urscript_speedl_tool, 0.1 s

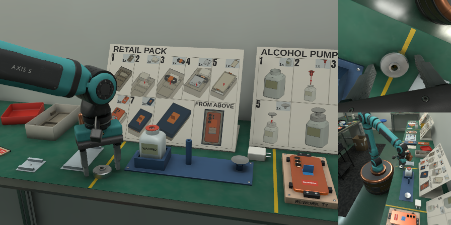R -179 499 836, 0 100 0, -93 0 -36, 70. Camera 518, 0 38 92, 100 1 0

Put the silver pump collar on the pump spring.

speedl(in_tool([-0.003, 0.004, 0.002, 0.00, 0.00, 0.00]), a=5)
rq_move(185)
